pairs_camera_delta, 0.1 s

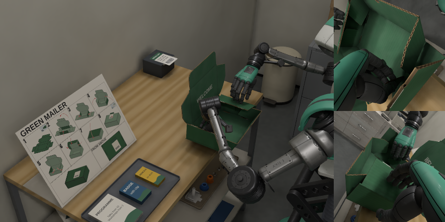R 322 -52 1833, -17 92 36, -54 22 -81, 58, tips 15 11 124, 21 84 126, 4 83 125, -12 83 122, -27 85 110. L 149 98 1694, -40 68 61, -68 22 -70, 0, tips 17 -43 122, 21 -57 125, 4 -55 124, -12 -52 121, -28 -55 109. Base. Camera 1954, -1 -80 -60

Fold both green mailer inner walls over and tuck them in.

R: position x=+0 y=+3 z=+2 rotation rx=+0.6 ry=+0.5 rz=-0.6 grip=-2 index index_x=+0 index_y=-2 index_z=+0 middle middle_x=+0 middle_y=-1 middle_z=+0 ring ring_x=+0 ring_y=+0 ring_z=+0 little little_x=+0 little_y=+0 little_z=+0 | L: position x=+0 y=+0 z=+1 rotation rx=-0.1 ry=+0.0 rz=+0.1 thumb thumb_x=+1 thumb_y=-22 thumb_z=-11 index index_x=-1 index_y=+17 index_z=-7 middle middle_x=+0 middle_y=+5 middle_z=-2 ring ring_x=-1 ring_y=+0 ring_z=+0 little little_x=+0 little_y=+1 little_z=+0 | base forward=+0 left=+0 turn_left=+0.0
